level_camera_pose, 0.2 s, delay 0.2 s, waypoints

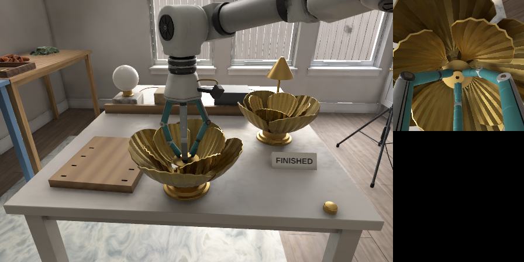R -30 326 549, 0 100 0, -85 0 -52, 19, tips 0 -18 198, 13 7 199, -14 7 198. Base. Camera 418, 0 43 90, 100 1 0
R492582387500600500415500448019t500500500i500500500m500500500 B500500500

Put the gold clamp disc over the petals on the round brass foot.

R492583387500600500415500448004t500513496i484489494m516488493
